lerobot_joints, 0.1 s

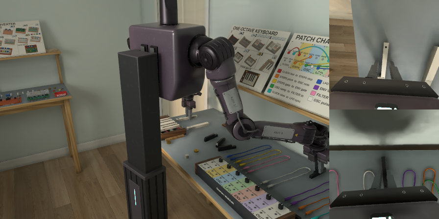R joints 12 10 30 66 -19 -66 -3, 517 -458 31, 26 -5 -97, -17 -99 0, 15. L joints 30 14 14 41 -16 -72 -20, 556 410 17, 0 0 -100, -28 -96 0, 31. Torso joints 890. Base. Camera -737 -918 804, 59 72 -37, 76 -65 -4
{"right_j1.pos": 12.3, "right_j2.pos": 9.7, "right_j3.pos": 30.0, "right_j4.pos": 66.1, "right_j5.pos": -18.9, "right_j6.pos": -65.9, "right_j7.pos": -3.0, "right_grip.pos": 13, "left_j1.pos": 30.0, "left_j2.pos": 14.5, "left_j3.pos": 14.5, "left_j4.pos": 40.9, "left_j5.pos": -16.1, "left_j6.pos": -72.4, "left_j7.pos": -20.5, "left_grip.pos": 28, "t1.pos": 889.9, "forward.pos": 0.0, "left.pos": 0.0, "turn_left.pos": 0.0}

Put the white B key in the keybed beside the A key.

{"right_j1.pos": 12.3, "right_j2.pos": 9.8, "right_j3.pos": 30.0, "right_j4.pos": 66.0, "right_j5.pos": -18.9, "right_j6.pos": -65.9, "right_j7.pos": -3.0, "right_grip.pos": 0, "left_j1.pos": 29.9, "left_j2.pos": 14.4, "left_j3.pos": 14.5, "left_j4.pos": 41.0, "left_j5.pos": -16.1, "left_j6.pos": -72.5, "left_j7.pos": -20.5, "left_grip.pos": 0, "t1.pos": 889.9, "forward.pos": 0.1, "left.pos": 0.2, "turn_left.pos": 0.0}
